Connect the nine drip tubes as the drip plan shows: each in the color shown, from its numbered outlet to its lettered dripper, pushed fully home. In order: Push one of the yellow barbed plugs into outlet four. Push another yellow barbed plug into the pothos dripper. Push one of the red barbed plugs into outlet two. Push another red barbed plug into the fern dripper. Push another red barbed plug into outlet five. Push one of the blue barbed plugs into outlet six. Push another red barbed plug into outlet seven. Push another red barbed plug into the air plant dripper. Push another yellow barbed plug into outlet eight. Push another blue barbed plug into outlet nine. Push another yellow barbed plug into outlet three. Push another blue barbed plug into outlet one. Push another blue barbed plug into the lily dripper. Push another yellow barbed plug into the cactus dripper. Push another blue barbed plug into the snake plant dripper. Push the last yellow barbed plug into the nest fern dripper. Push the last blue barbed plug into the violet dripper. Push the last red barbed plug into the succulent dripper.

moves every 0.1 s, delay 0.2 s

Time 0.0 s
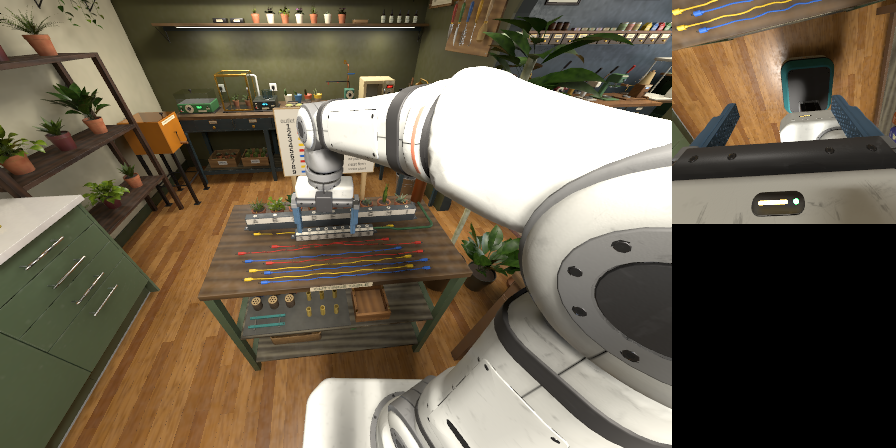C541 R493591344501600500600499497110e534518262 E501541

hold
B500500505
B500500517
B500500535
R499500499 B500500556
B501500575
R499500499 B501501590
B502501599
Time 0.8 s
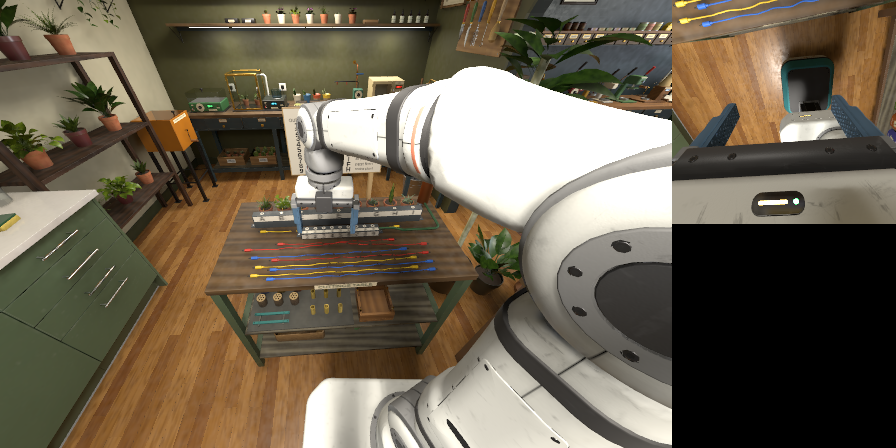C541 R492591344501600500600499497110e534518262 E501541

R499500500 B502501602
B502501599
B501501591
B502502577
B501502558
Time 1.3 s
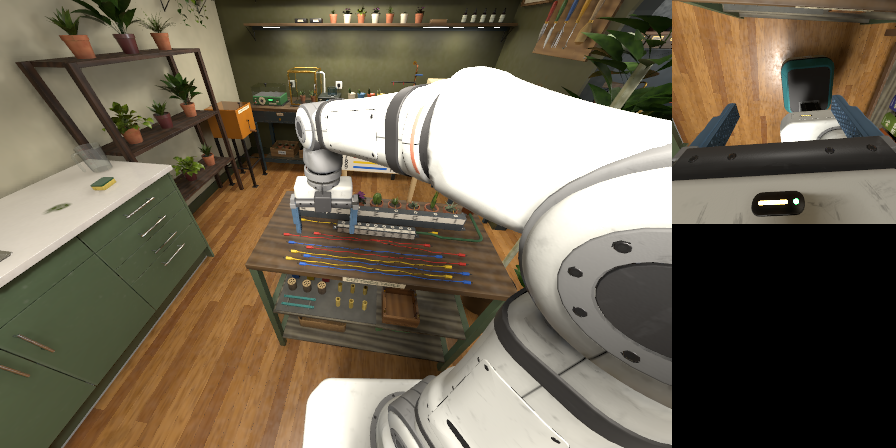C541 R492591344501600500600499497110e534518262 E501541

B501501535
R503499499 B507502521
B518503512
R500502504 B529502504
B538501497
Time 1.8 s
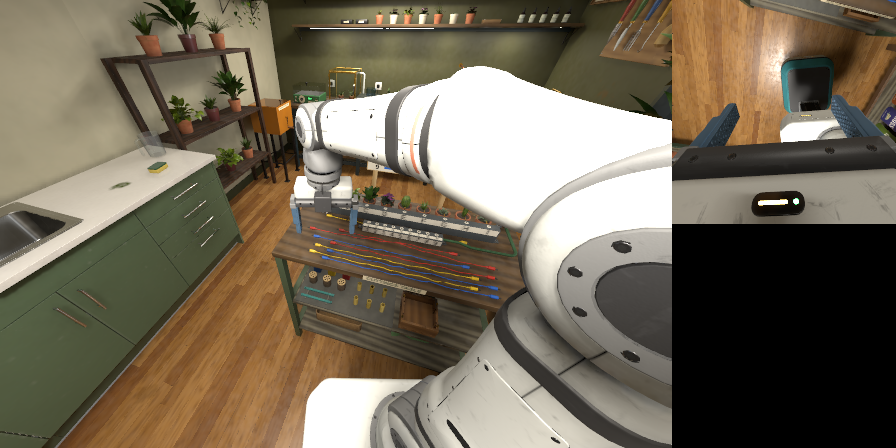C541 R492591344501600500600499498110e534518264 E501541

B543500495
B545500494
B543500493
B537499493
B528499493
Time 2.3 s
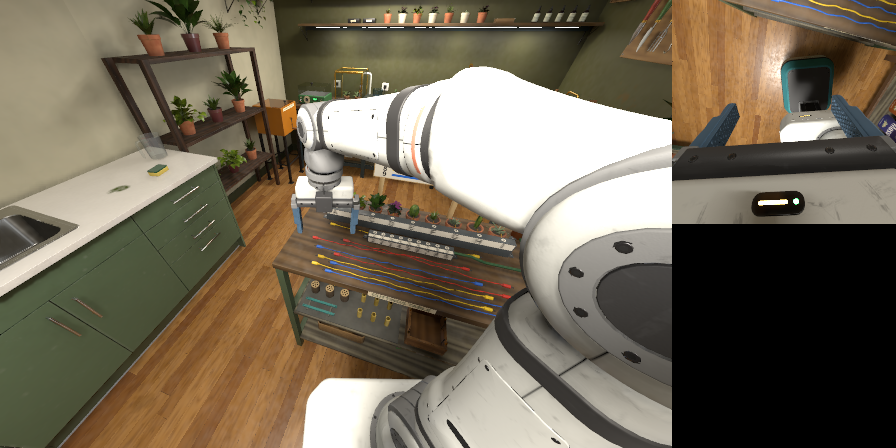C541 R493591344501600500600499497110e534518264 E501541

B517499493
hold
R500499498
hold
hold
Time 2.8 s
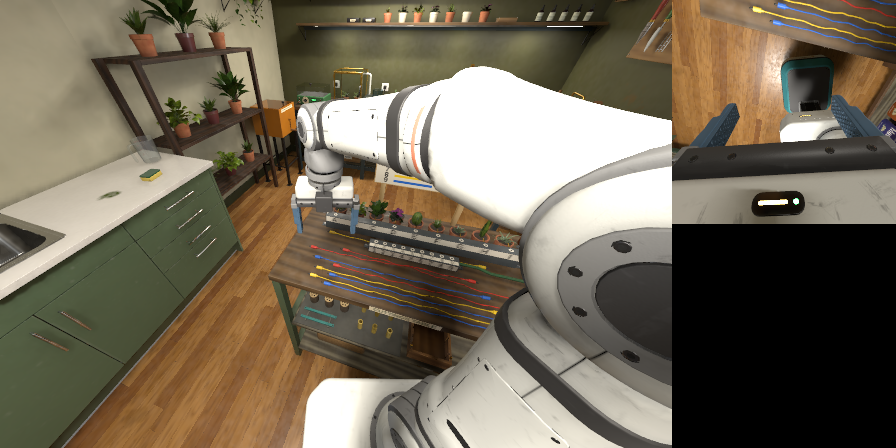C541 R493591344501600500600499497110e534518262 E501541

hold
B500500500 E491502
E468509
E436518
E411525
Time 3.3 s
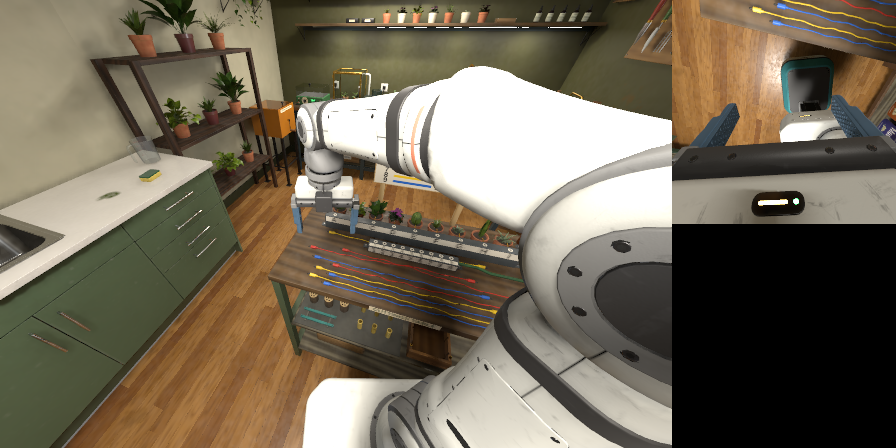C541 R491591344501600500600499499110e534518263 E500541

E403527
E419523
hold
hold
hold
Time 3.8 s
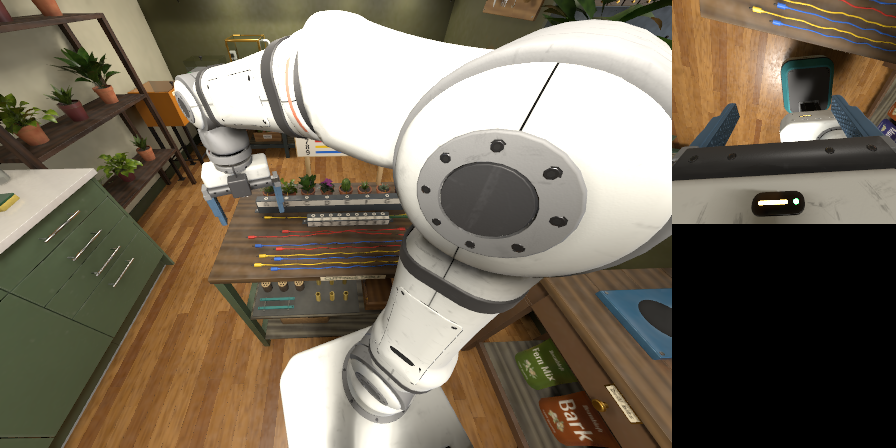C548 R445589333501600500592499539110e516516276 E477548

hold
hold
hold
hold
R508505508499497498460
R518512518499493496460
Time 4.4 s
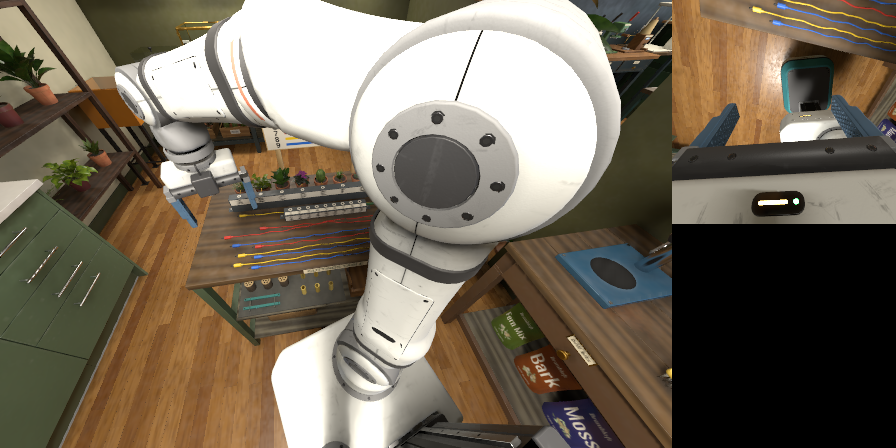C549 R439588331501600500590499544110e514515277 E474549

R528519529499488495460
R533521534498486494460
R537523537498485493460
R537525538498485492460
R537525539499484492460
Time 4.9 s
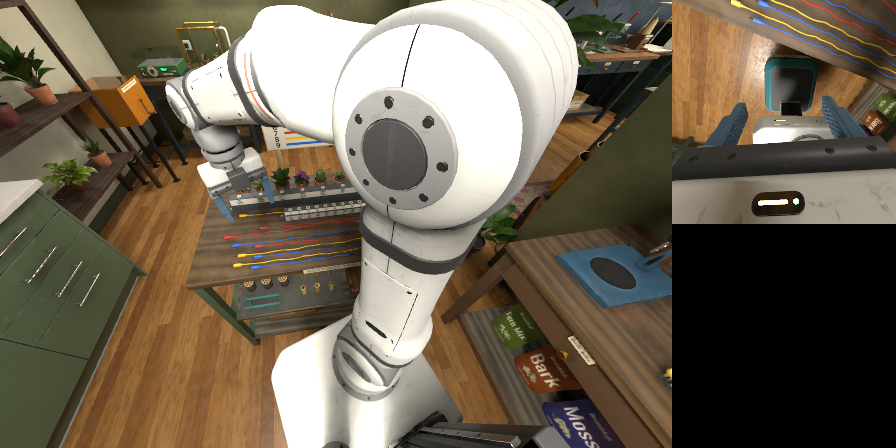C549 R453597344509600498580494560079e510516281 E474549

R538525538499484492460
R538525538499484492463
R538525538498484492500
R537524539498484492500
R537524539499484492500
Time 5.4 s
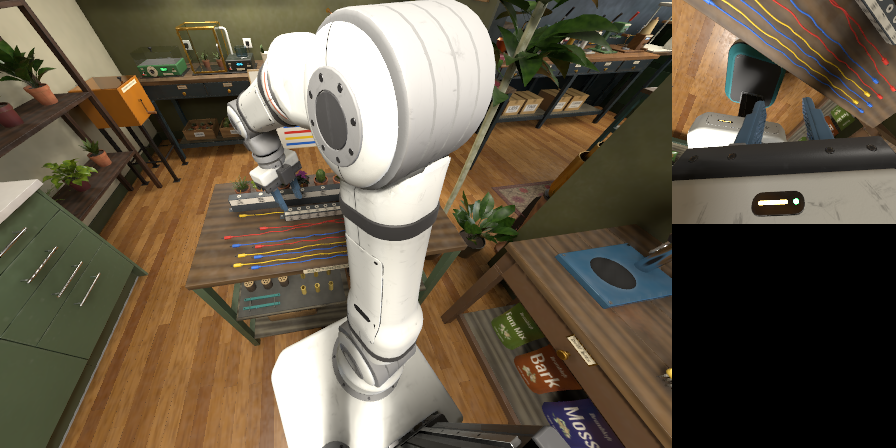C549 R472610363523597498559488580034e505517291 E474549

R538524539499484492500
R538525538499484492500
R538525539499484492500
R537525539499484492500
R537524539498484492500
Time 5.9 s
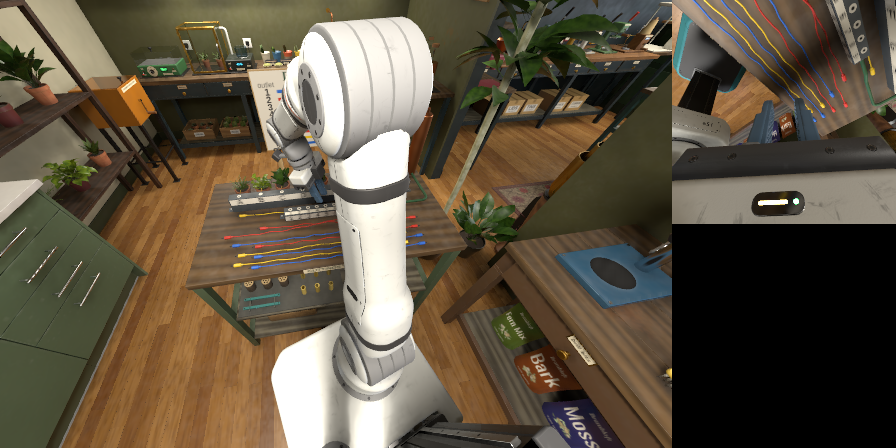C549 R491623382535594503533485593024e502521306 E474549

R537524539498484492500
R538524539499484492500
R538524538499484492500
R537524539499484492500
R537525539499484492500
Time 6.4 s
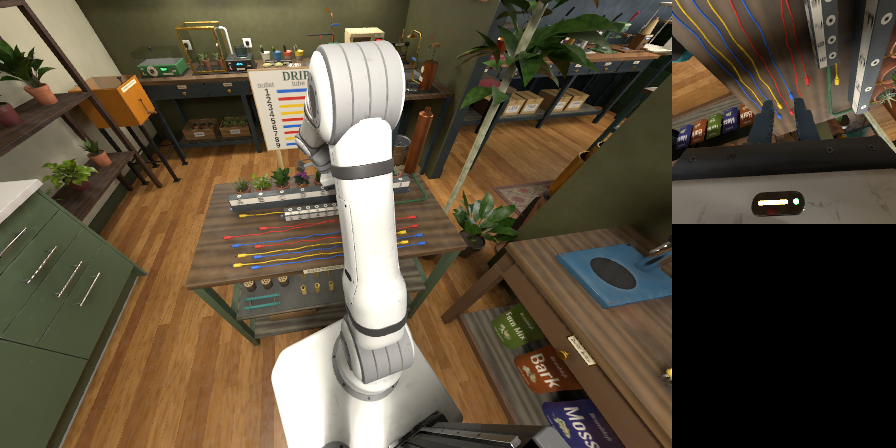C549 R511635401545589510504487599024e503528322 E474549

R538525539499484492500
R538525538499484492500
R537526538499484492500
R535529537498484492500
R531534534498484492500
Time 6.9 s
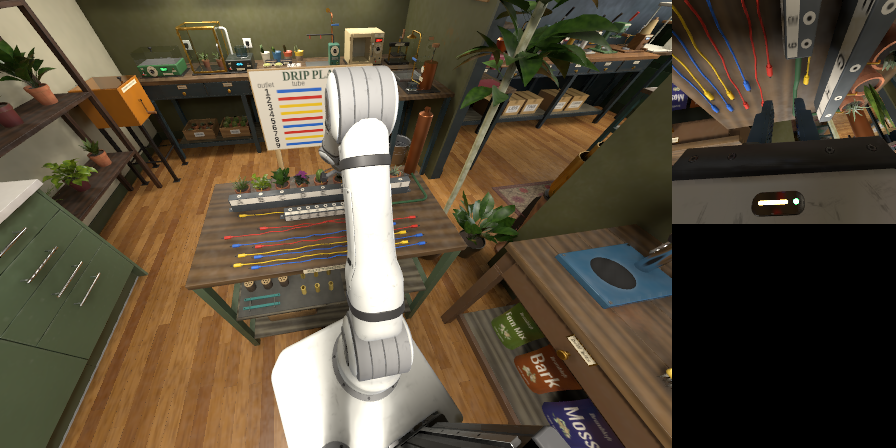C549 R530648420553583520476492597024e507538338 E474549

R527538529499485493500
R519538520500486494500
R511533512500489495500
R504521505500493497500
hold
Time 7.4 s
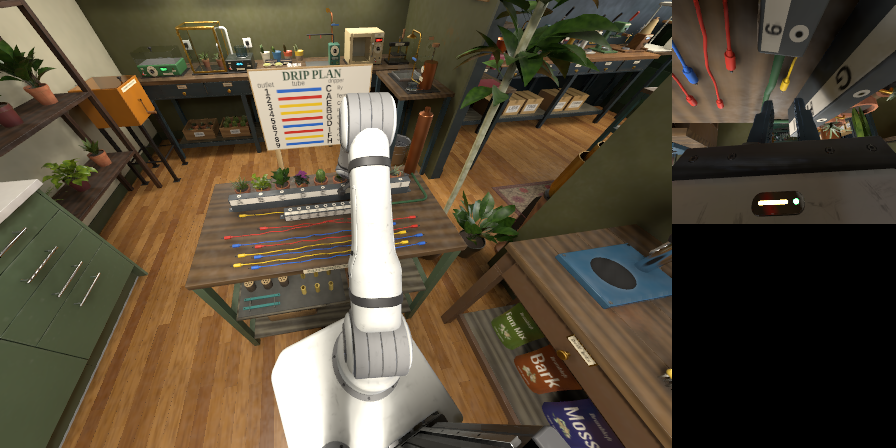C549 R542666432555577530453499588024e512551352 E474549

hold
hold
hold
hold
R509504505499500501500
R519508511498500503500
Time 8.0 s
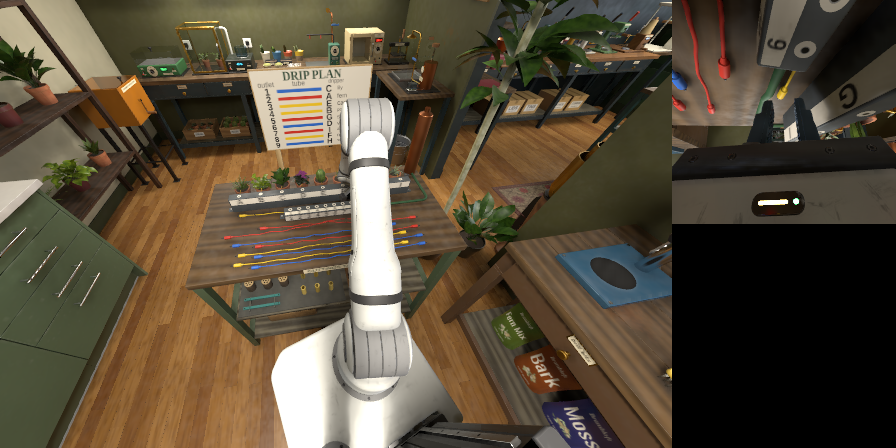C549 R542668433555577532450500587024e512552353 E474549

R527514515497501504500
R528517515497501504500
R520521511498501504500
R511522506
R504519502500500501500
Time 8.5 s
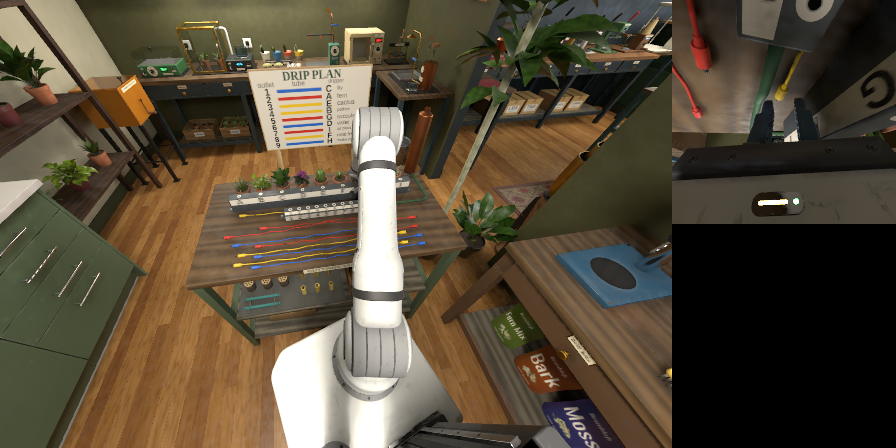C549 R553675439551581528451500587023e520559358 E474549

R501515499
R500511498
hold
hold
R500505497
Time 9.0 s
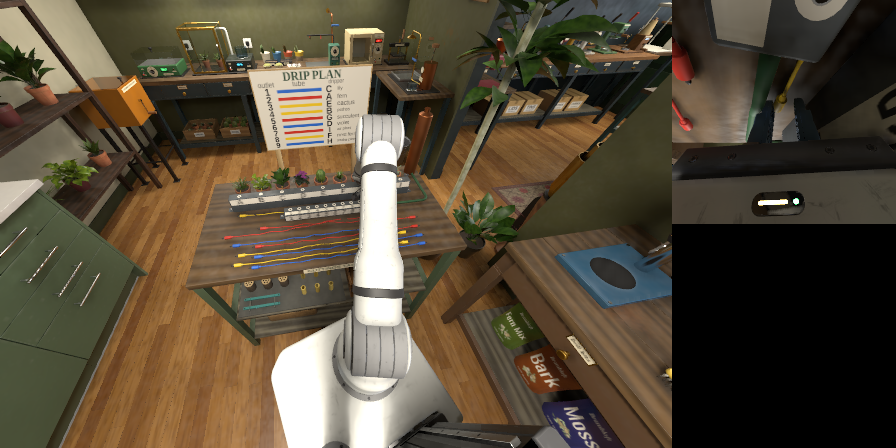C549 R554679440550582528451500587023e520562361 E474549

R500502497500500500477
hold
hold
hold
hold
hold
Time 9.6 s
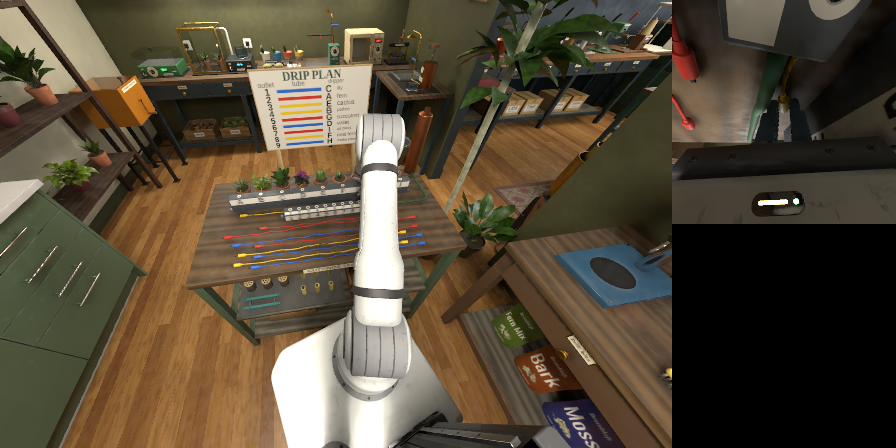C549 R554679439550582528451500587011e521562360 E474549

R498500501500501501500
R498494501500502503500
R497485500501503505500
R494474498501505510500
R490470496501508514500
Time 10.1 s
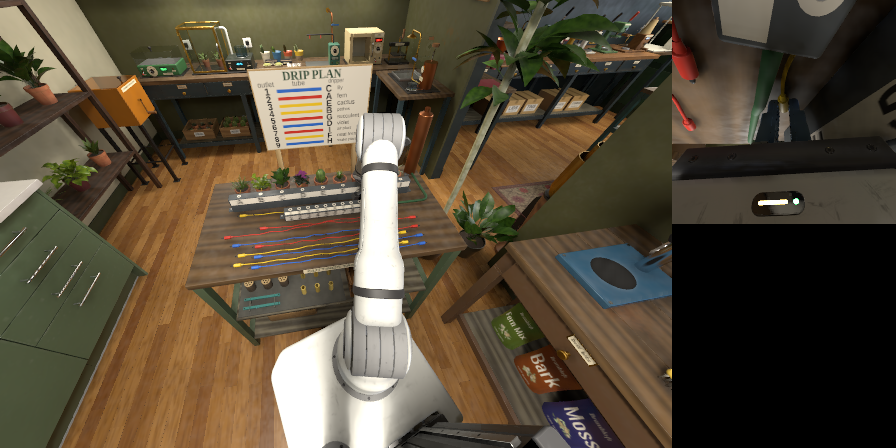C549 R554677439548583527453498588011e521560359 E474549

R485471495501509517500
R481474494501509517500
R477476493501509517500
R475478492501509517500
R474481492501509518500
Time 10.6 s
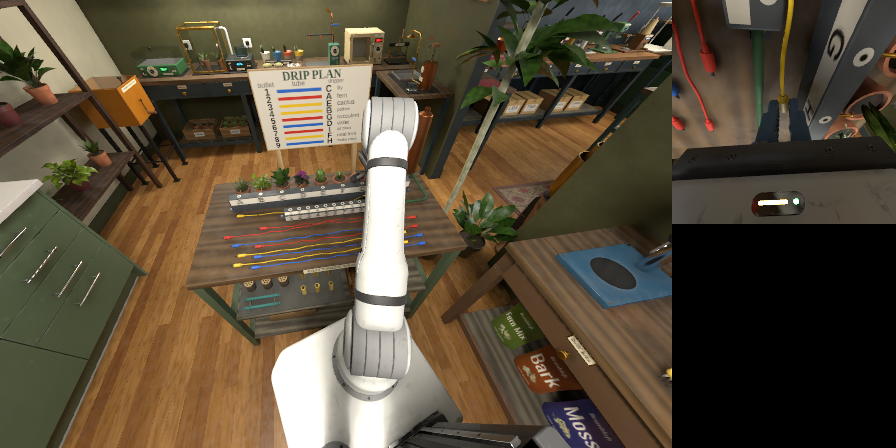C549 R546663437528593524469486594011e522549351 E474549

R473482491501510518500
R471485491501510517500
R470487491501509517500
R470489491501509517500
R470491490501509518500
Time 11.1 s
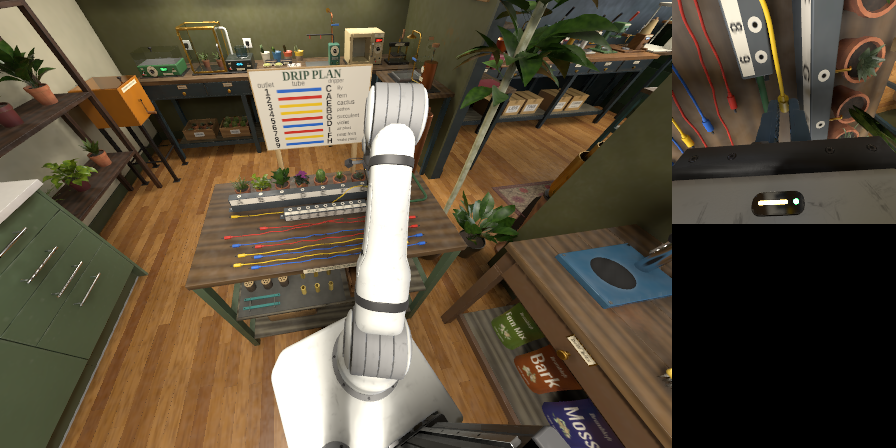C549 R532655433504597523491477597011e522542344 E474549

R469493490501509518500
R468494490501509517500
R468495490501510517500
R468496490501510517500
R469497490502509518500
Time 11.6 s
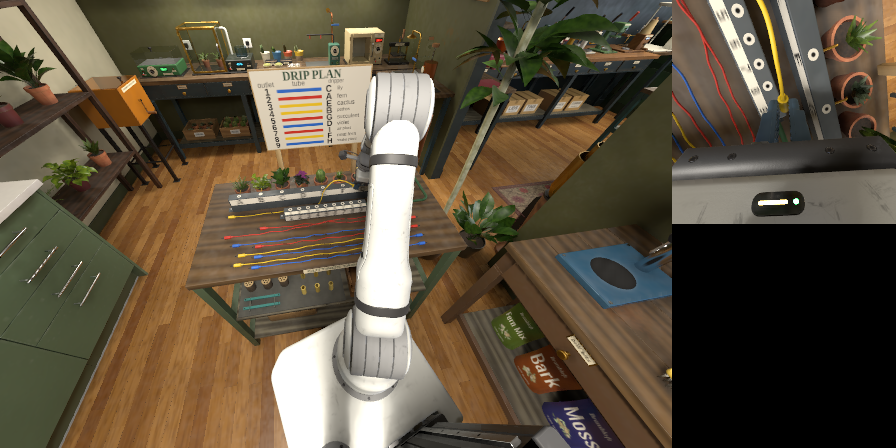C549 R516651428479594527515475596011e521538339 E474549

R469498490502509518500
R469499490501509517500
R468500490501509517500
R468501490501509517500
R468502491501509518500
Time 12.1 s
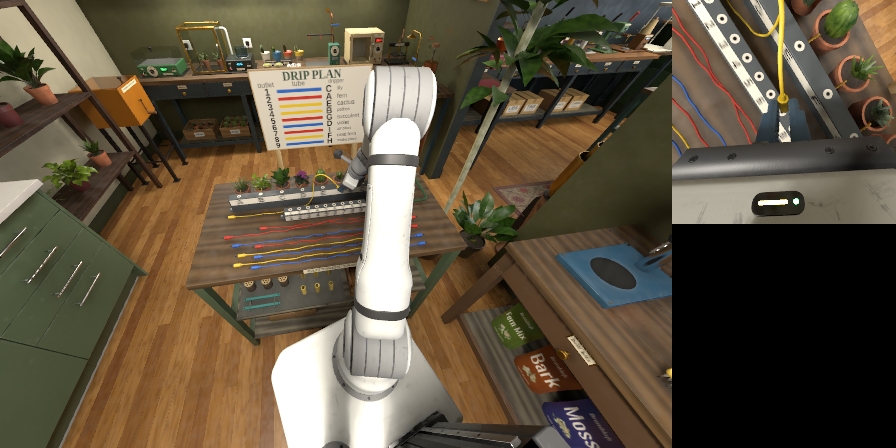C549 R500650423458584535537481591011e520536336 E474549

R467503492501509518500
R468506493502510517500
R469510496502510517500
R473514499501509517500
R481518505501507514500
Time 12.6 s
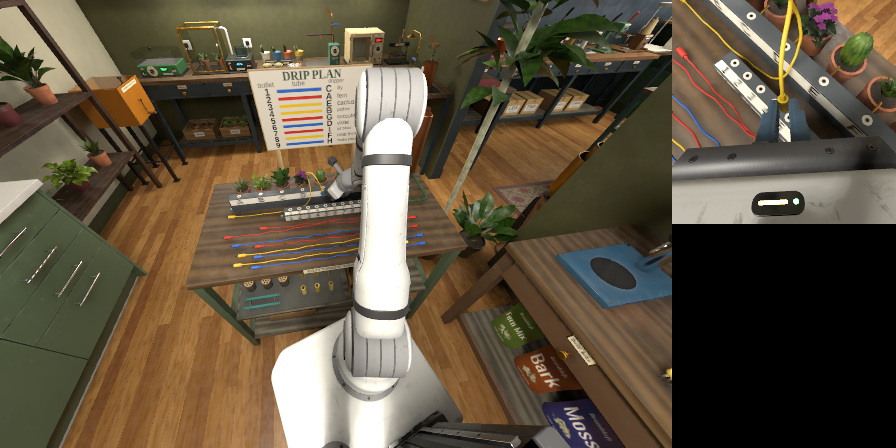C549 R483653419442567546556492583011e516537338 E474549

R490520508501506510500
R497514506
hold
hold
R500499500
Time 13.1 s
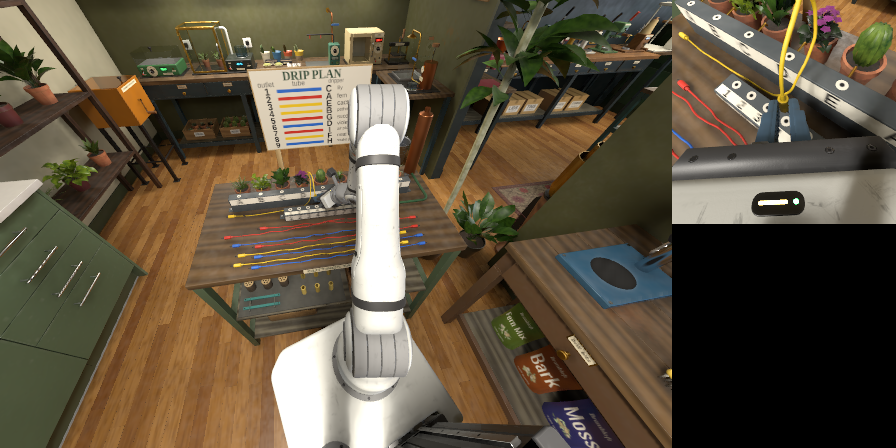C549 R478660421436558551563500578011e515544346 E474549

hold
hold
hold
hold
hold
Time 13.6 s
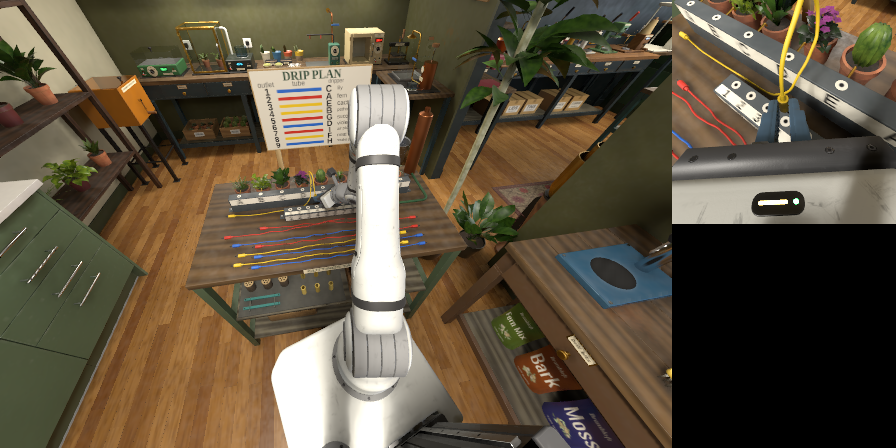C549 R478660422436558551563500578011e515544346 E474549

hold
hold
hold
hold
hold
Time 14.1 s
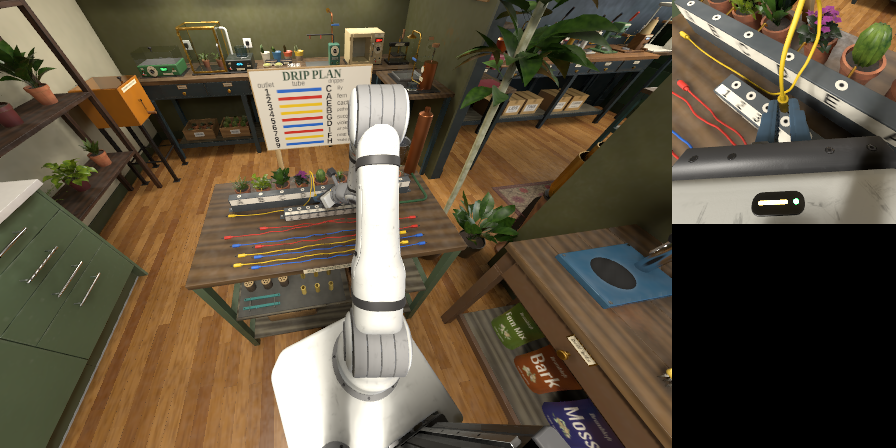C549 R478660422436558551563500578011e515544346 E474549

hold
hold
hold
hold
hold
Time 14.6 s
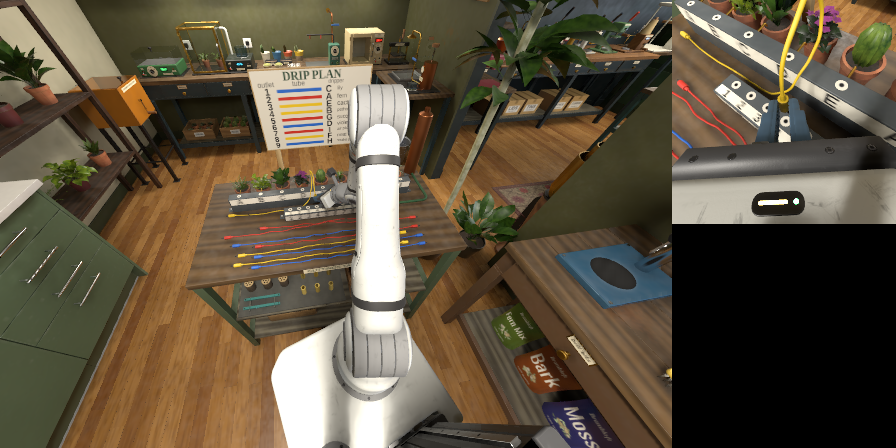C549 R478660422436558551563500578011e515544346 E474549

hold
hold
R499506500
R499512500
R499516500
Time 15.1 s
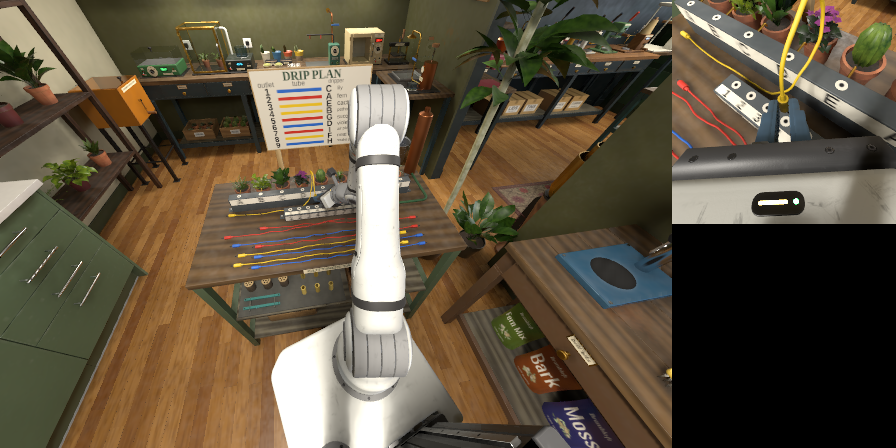C549 R478661422436558551563500578011e515545347 E474549

R499515500
R500514500
R500512500
R500508500
hold
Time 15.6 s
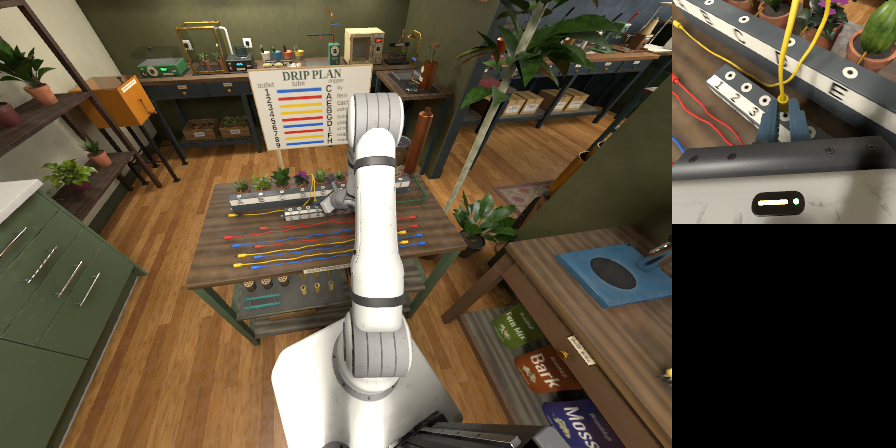C549 R477667422436556552563500578011e515550351 E474549

hold
hold
hold
hold
hold
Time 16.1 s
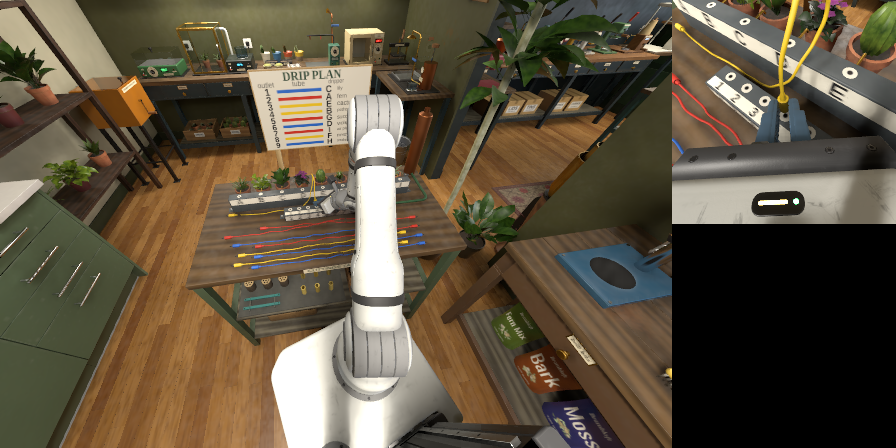C549 R477667422435556552563500578011e515550352 E474549

hold
hold
hold
hold
hold
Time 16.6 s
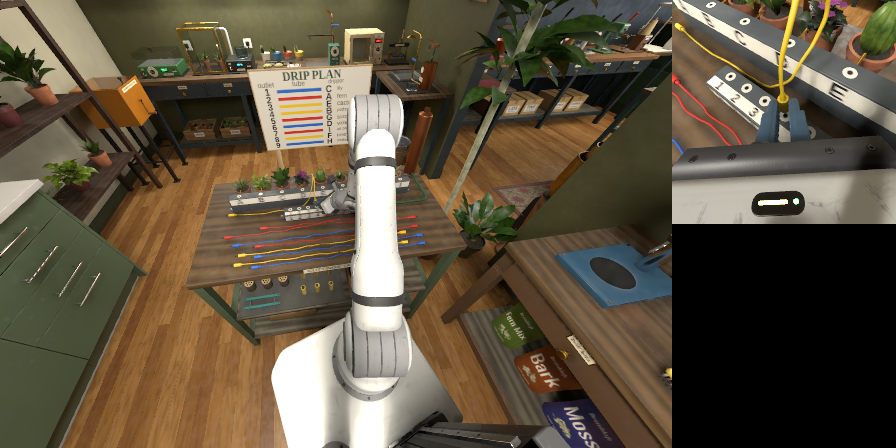C549 R477667422435556552563500578011e515550352 E474549

R500514500
R500519500
R501523499
R500521500
R500516500
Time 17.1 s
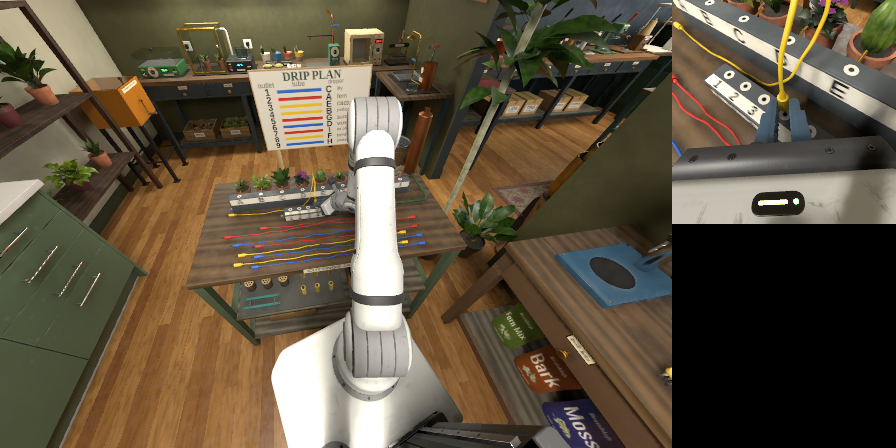C549 R477670422435555553563499578012e515552354 E474549

hold
R499506500
R499501500
R499500500
hold
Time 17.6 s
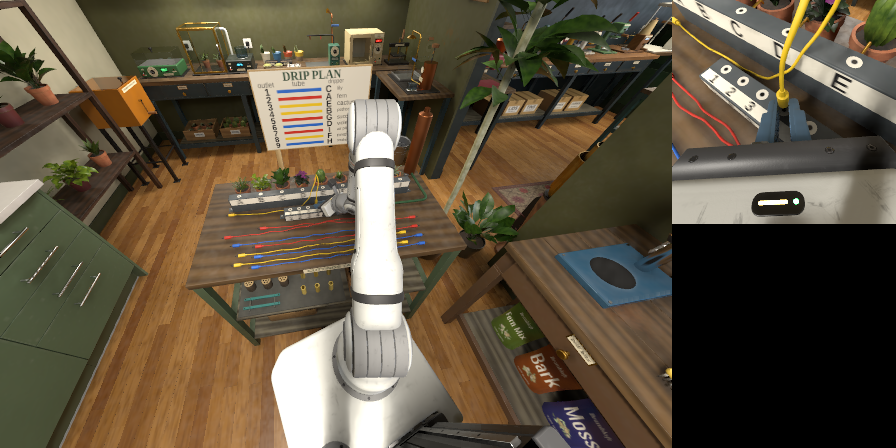C549 R478671422436557552563500578011e515552353 E474549

hold
R501487501500499499500
R504475502500498497500
R513469505499494492500
R522472508499490487500
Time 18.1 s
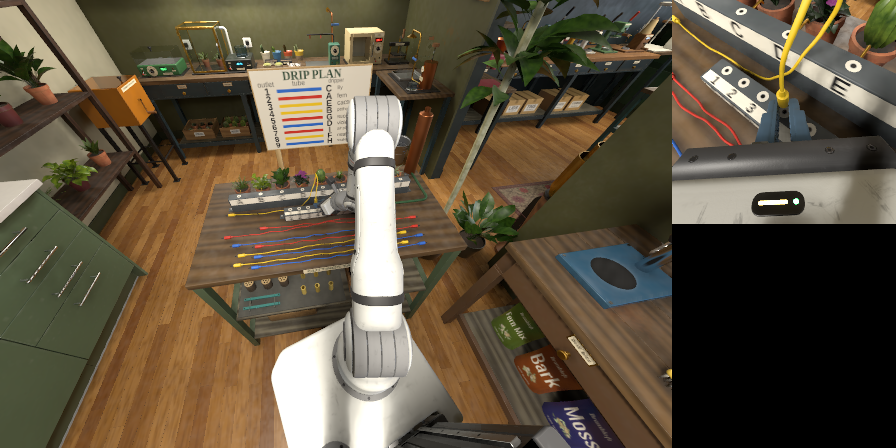C549 R478666422437559551562499579011e515548349 E474549

R530478513499488484500
R534483515499488483500
R536488515499489483500
R538491514499489482500
R538494513499488482500
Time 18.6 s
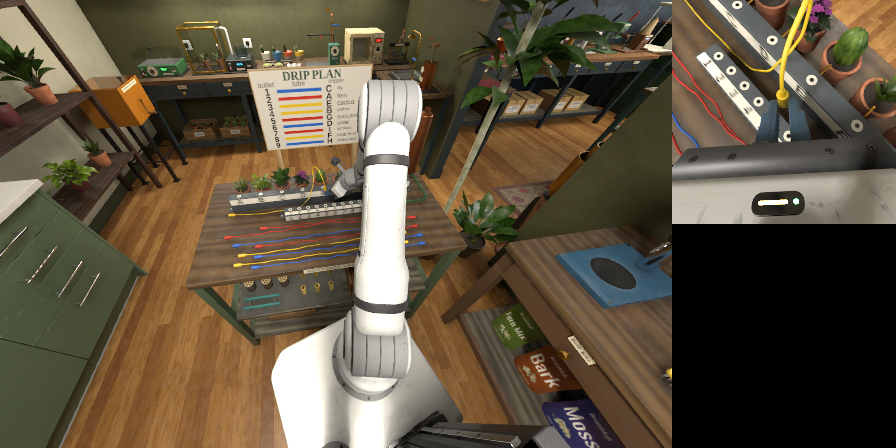C549 R493655428446575538544487589011e520542343 E474549

R539495512499488483500
R539497511498488483500
R540498510498488483500
R539500510499488483500
R539502509499489483500
